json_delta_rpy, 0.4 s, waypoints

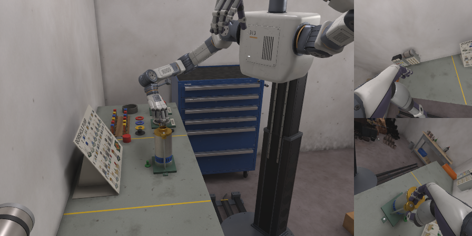R 433 -315 1007, 1 0 -100, 14 99 0, 25, tips 15 26 124, 24 68 125, 6 65 125, -10 40 66, -21 39 59. L 531 190 1496, 0 0 -100, -100 0 0, 96, tips 15 12 123, 21 -106 124, 4 -106 125, -13 -107 122, -28 -104 102. Base. Camera 1175 795 1589, -56 -74 -39, -80 61 -1

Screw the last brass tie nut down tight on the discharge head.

{"right": {"position": {"x": -1.8, "y": 1.2, "z": -0.8}, "rotation": {"roll": 0.2, "pitch": 0.4, "yaw": 6.8}, "grip": 0.25, "thumb": {"thumb_x": 0.0, "thumb_y": 3.6, "thumb_z": 0.0}, "index": {"index_x": -0.1, "index_y": 0.2, "index_z": -0.1}, "middle": {"middle_x": 0.2, "middle_y": 1.0, "middle_z": 0.7}, "ring": {"ring_x": 0.0, "ring_y": 0.0, "ring_z": -0.3}, "little": {"little_x": 0.3, "little_y": 0.1, "little_z": 0.0}}, "left": {"position": {"x": -0.6, "y": 0.8, "z": 0.2}, "rotation": {"roll": -0.1, "pitch": 0.0, "yaw": 0.0}}, "base": {"forward": 0.1, "left": 0.1, "turn_left": 0.0}}
